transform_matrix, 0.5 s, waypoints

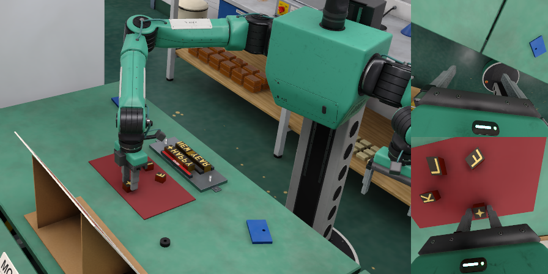R 665 -252 30, 0 0 -100, 24 97 0, 36. L 467 424 233, 0 0 -100, 0 -100 0, 110. Base. Camera 1672 721 1055, -70 -50 -52, -62 78 9
right matrix: -0.970 0.243 0.000 0.665 0.243 0.970 0.005 -0.252 0.002 0.005 -1.000 0.030; gripper: 0.036
left matrix: 1.000 0.001 -0.002 0.467 0.001 -1.000 -0.002 0.424 -0.002 0.002 -1.000 0.233; gripper: 0.110
base: 0.000 0.000 0.000

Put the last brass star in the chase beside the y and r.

right matrix: -0.970 0.243 -0.002 0.665 0.243 0.970 0.004 -0.252 0.003 0.004 -1.000 0.027; gripper: 0.000
left matrix: 1.000 0.001 -0.003 0.467 0.001 -1.000 -0.001 0.424 -0.003 0.001 -1.000 0.233
